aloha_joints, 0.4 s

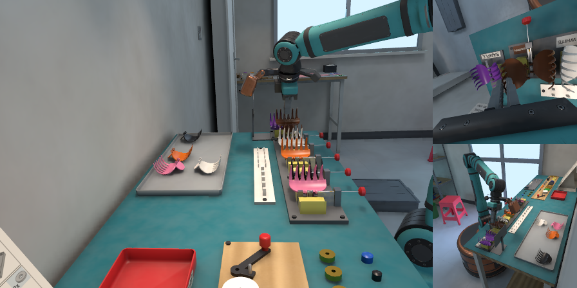R joints 58 -17 119 -21 66 -28, 243 -431 128, -17 -36 -92, 36 84 -40, 8. Camera 826 580 365, -29 -91 -29, -95 32 -5
[1.011, -0.301, 2.077, -0.372, 1.160, -0.485, 0.08]

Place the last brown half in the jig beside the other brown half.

[1.017, -0.302, 2.090, -0.364, 1.143, -0.487, 0.00]
